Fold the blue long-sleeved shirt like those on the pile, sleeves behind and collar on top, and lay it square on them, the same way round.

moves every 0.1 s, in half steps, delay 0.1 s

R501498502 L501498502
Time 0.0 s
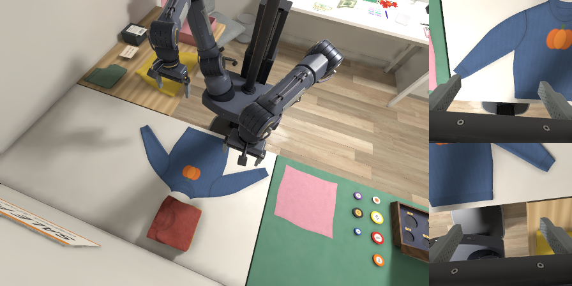C561 R469647388500600500408500539110e481589466 L533659323500600500408500539110e589595377

L489502495497500502500
L469506488492500503500
L448508478486500505500
L433510471483500507500
L428512468481500508500
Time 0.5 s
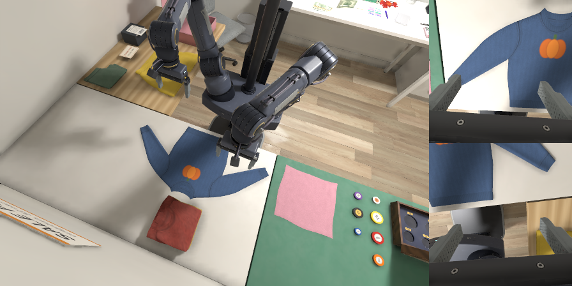C561 R469647388500600500408500539110e481589466 L523661318497600492408500539110e583597376

L421514465480500509500
L421514465480500509500
L424512466481500508500
L435510470483500507500
L443508474484500509500
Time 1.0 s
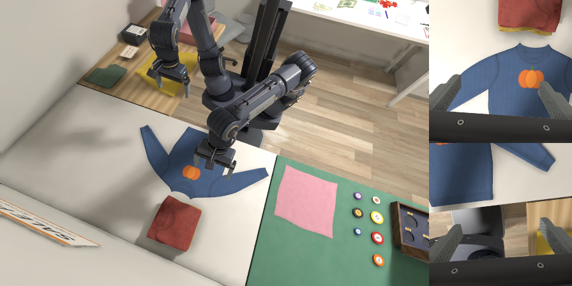C561 R469647388500600500408500539110e481589466 L504665309491597476408501539110e570604373

L463506482
L483502493495500503500
hold
hold
hold
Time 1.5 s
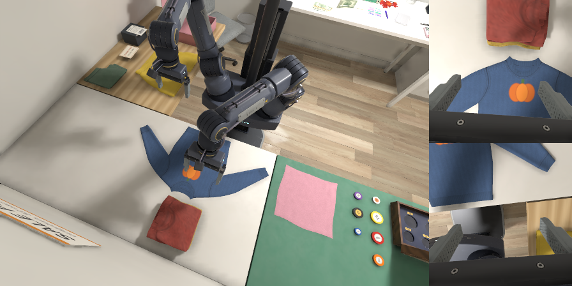C561 R469647388500600500408500539110e481589466 L499665307488595472408500539110e567606373

L503498500
hold
L506496501
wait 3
B502500500
B511500500
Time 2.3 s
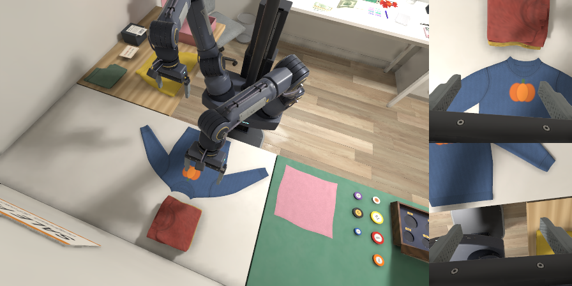C561 R469647388500600500408500539110e481589466 L499665307488595472408500539110e567605372

B526500500
B539500500
B542500500
B533500500
B517500500
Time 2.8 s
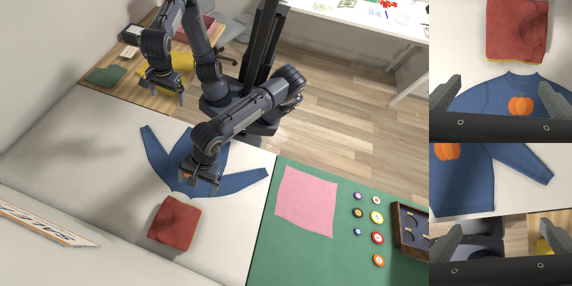C561 R462648373500600501408500539110e475589450 L493666292488595472408500539110e561606357

hold
R506496508
hold
hold
hold
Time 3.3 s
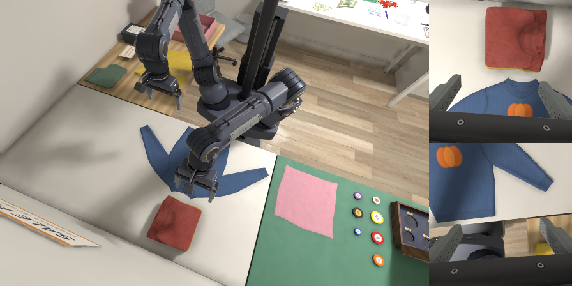C561 R462647372500600500408500539110e474589450 L492665291488595472408500539110e560606356

hold
hold
R511518505500500500495 L493512510502500499495
R517538507500500500487 L481526518506500498487
R524554513500498500500 L471538528508498497500
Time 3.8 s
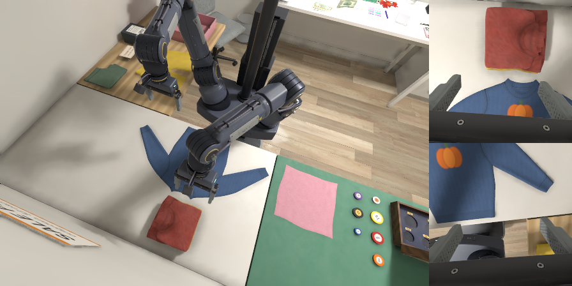C561 R463650373500600501408500539110e474589450 L491667292488596473408500539110e558607356

R528560515500498500479 L466542531509498496479
R532570517 L462548537509500496500
R535576515498498501490 L459554536512498496482
R536580516 L457556540512498496500
R537582518500498500490 L456558541512498496490
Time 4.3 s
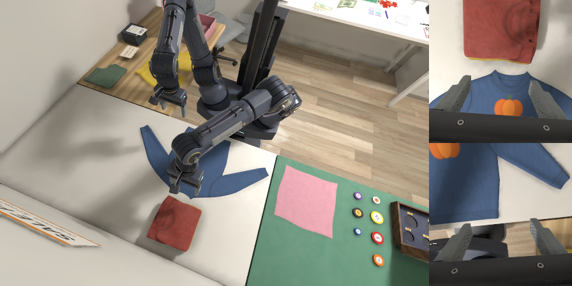C561 R471670376500600500407500538079e475589452 L480681301493598483407500537079e549614355

R537584518500498500500 L454558542512500496500
R537584518500498500491 L456558541511498495491
R537582518 L456556541511498495500
R536578516499498498493 L457554540512498496493
R532572514 L461548535512500496500
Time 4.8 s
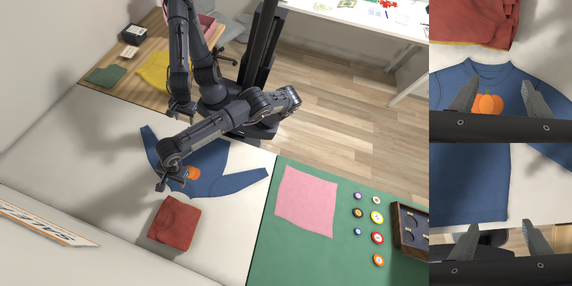C561 R479689380500600501407500537054e473589445 L469694310497600492407500536054e537628355

R532568514500498500495 L464546533509500496495
R526558513 L469540529508500497500
R523546511 L476532525506498498500
R515526507 L486518515504498499500
L497506507
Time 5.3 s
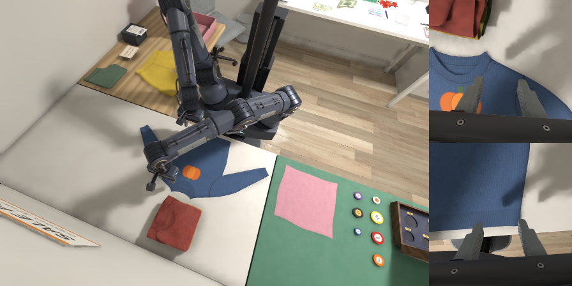C561 R485705383500600501407500536048e472589435 L460705317500600500406500535048e528641356

hold
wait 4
R503498500
hold
hold
R504514502 L502514503
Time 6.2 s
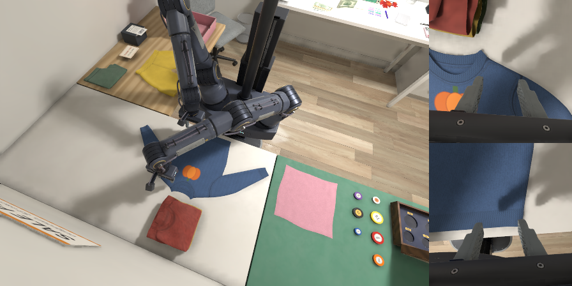C561 R485705383500600500407500536048e472589436 L460705318500600500406500535048e529641356

R505530507 L503528505
R504538509 L505538507
R503536508 L505534507
R503526505 L503526505
R503518500498500501500 L504518502
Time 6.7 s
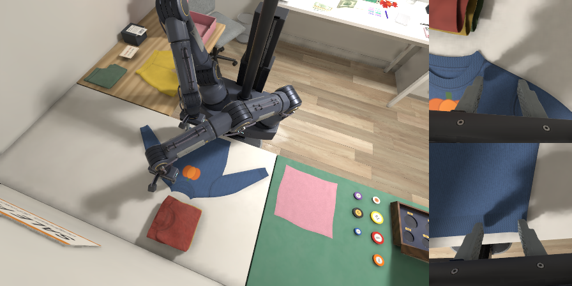C561 R486713385500600501407500536048e471591428 L461713319500600500406500535048e529641356

R503512500 L503512500
R503510500 L503508500
L503504500
R501502502
hold
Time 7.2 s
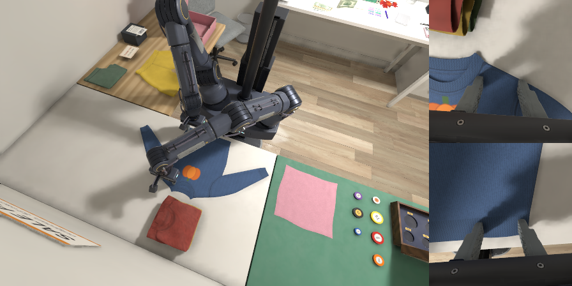C561 R486715385500600500407500536048e471591425 L461715319500600500406500535048e529642355

hold
hold
R501500502500500500490 L501502502500500500490
R501500502500500500490 L501502502500500500490
R501502502500500500490 L503502500500500500490
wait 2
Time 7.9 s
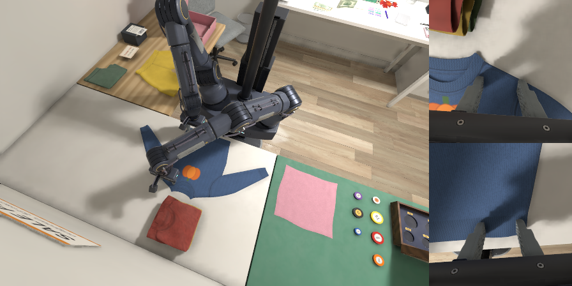C561 R486715385500600500407500536039e471591425 L461715319500600500406500535038e528642355

R503500500500500500503 L501502502500500500504
R503500500500500500496 L501502502500500500496
hold
hold
R501502502500498500491
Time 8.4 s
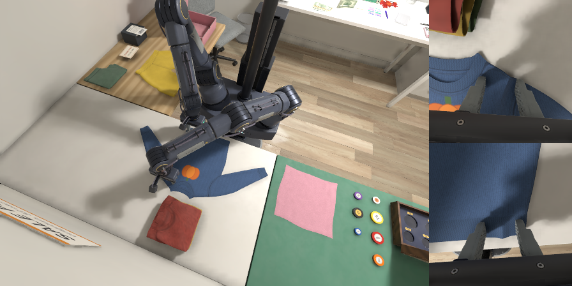C561 R486715385500600500407500536035e471591426 L461715319500600500406500535035e528642356

hold
R501500502501500502503
hold
R503502500500500500496 L503502500500502500493
hold
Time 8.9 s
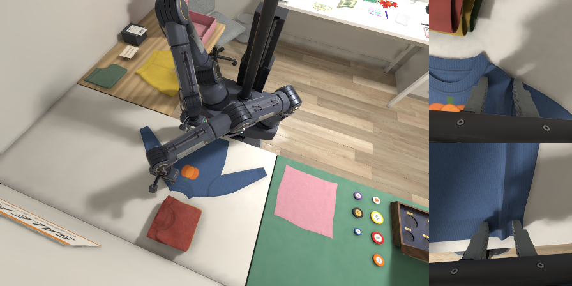C561 R486715385500600500407500536035e471591425 L461715319500600500406500535035e528642356

hold
L501502502500500500504
R502500503500500500493
hold
hold
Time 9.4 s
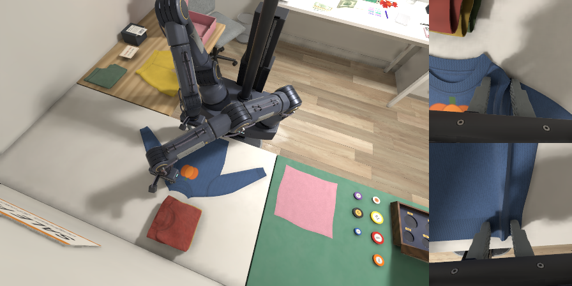C561 R486715385500600500406500535028e471591426 L461715319500600500407500536029e528642356

hold
R501502502501500502494 L504502502501500502493
hold
L503502500500500500500
hold
hold
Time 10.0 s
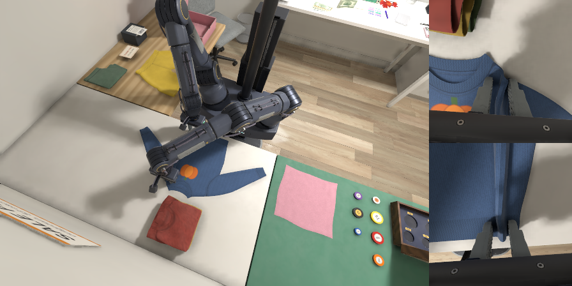C561 R486715385500600500407500535022e471591425 L461715319500600500407500536022e528642355

hold
R501500502500500500494 L501502502500500500494
hold
hold
hold
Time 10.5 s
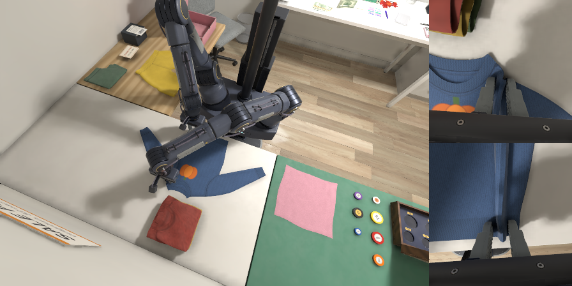C561 R486715385500600500407500536022e471591425 L461715319500600500407500536016e528642355

hold
hold
R503502500500500500494 L503502500500500500494
hold
hold
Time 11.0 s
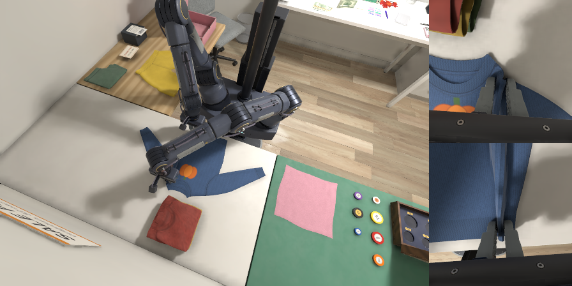C561 R486715385500600500407500536010e471591425 L461715319500600500407500536016e528642355

hold
hold
hold
R501500502500500500497 L501502502498500501496
R501500502500500500497
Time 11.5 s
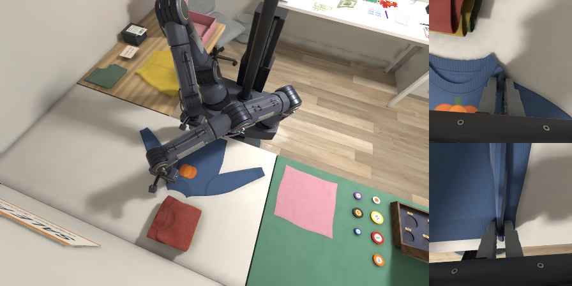C561 R486715385500600500407500536010e471591425 L461715319500600500407500535005e528642356

R501502502500500500497 L501502502500500500503
R501502502500500500497
hold
hold
L503502500501500502495
hold
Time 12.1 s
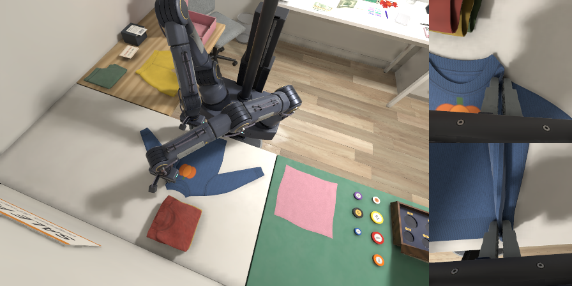C561 R486715385500600500407500536006e471591426 L461715319500600500406500535006e528642355

hold
hold
hold
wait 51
R501490502 L501492502
R502478503 L500480503501500504500
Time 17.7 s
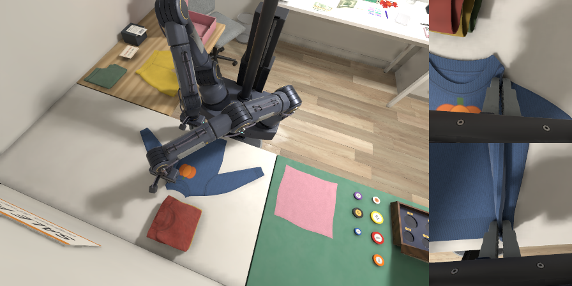C561 R486715385500600500407500536006e471591426 L461715319500600501406500535003e529642355

R501464504 L498464504501500509500
R500452503499500498495 L499450506504500512500
R498436504 L499434506506500515500
R496426505498500497500 L496426505507500517500
R495422506499500496500 L496422505508500519500
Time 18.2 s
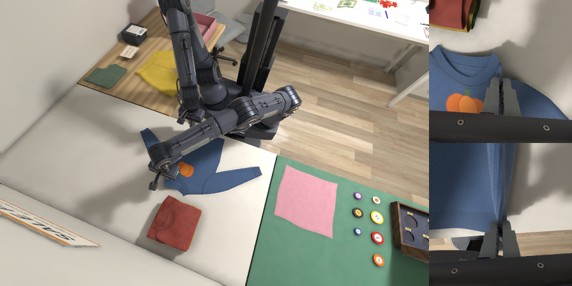C561 R485701385502600499407502536004e473589442 L459702319489599504407488535003e534632354

R496424508498500494500 L496422508508500521500
R496424508498500494500 L496420508509500526500
R495422511495500493500 L495420511510500527500
R494422512496500491500 L495422511511500529500
R493422515496500491500 L495422513510500532500
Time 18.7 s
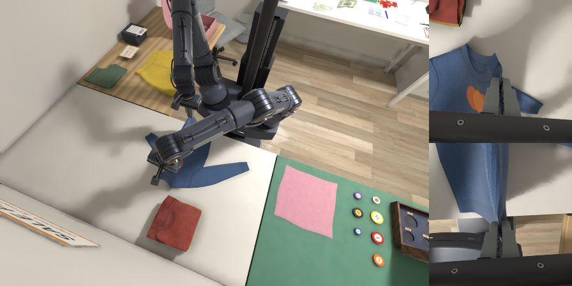C561 R483681388508600496407509535004e477590462 L458682322468594511412466533003e545620352

R495426513495500489500 L495422513510500532500
R495424513493500490500 L493420515509502533500
R493422515492498489500 L492420513509502533500
R490422514492498489500 L490422514509500533500
R490424514492500489500 L490422514509500530500
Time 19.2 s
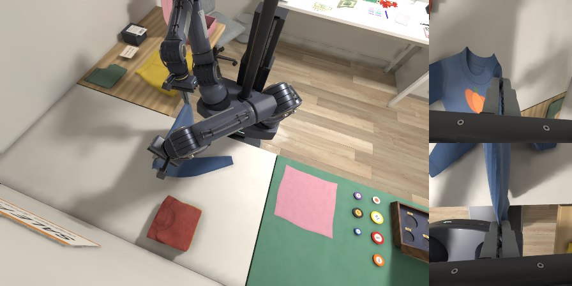C561 R480662391518598489408520534004e481593474 L455662325443580518426440530003e558611351

R490424514491500487500 L490422514508502529500
R490424514490500485500 L490422514506502530500
R489426515488498484500 L489424515505502531500
R489424515488498484500 L489422515505502531500
R489424515487498485500 L489422515504502529500
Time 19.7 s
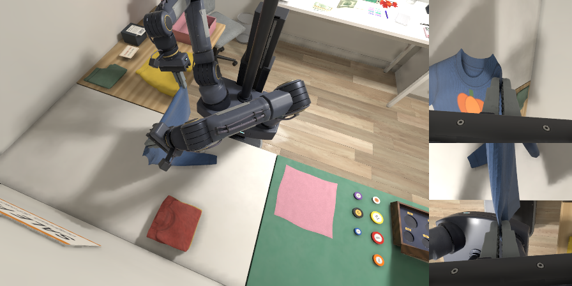C561 R477642394530593480412535531004e483596480 L452642329425562523444422528003e566608350

R489424515487498485500 L488424514504502529500
R490424514488498484500 L489424513502504528500
R491424511488498484500 L491422511504504527500
R493422510488498484500 L491420511506504525500
R493424510488496486500 L491422511505502524500
